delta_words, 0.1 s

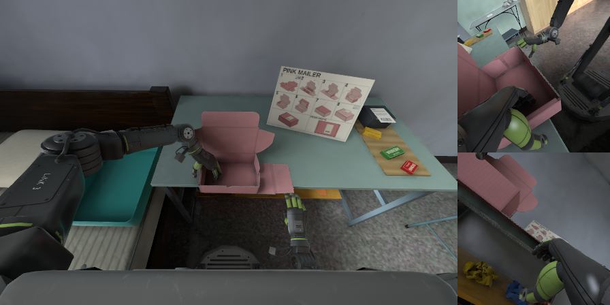R 254 714 259, 3 56 83, 2 -83 56, 74, tips 15 2 124, 21 91 126, 4 91 125, -13 92 122, -27 90 109. L -103 625 343, -20 96 -22, -98 -18 11, 68, tips 15 -5 124, 21 -88 126, 4 -88 125, -12 -86 122, -28 -90 109. Base. Head 0 53. Camera 1433, 0 79 61, 100 0 0

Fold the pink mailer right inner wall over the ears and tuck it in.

R right 4 up 27 away 6 tipaway 0 open 1t500500500i500500500m500500500r500500500l499503499 L left 3 down 8 near 5 tipnear 1 tipleft 1 open 1t500500500i500500500m500500500r499490500l500499500 B500500500
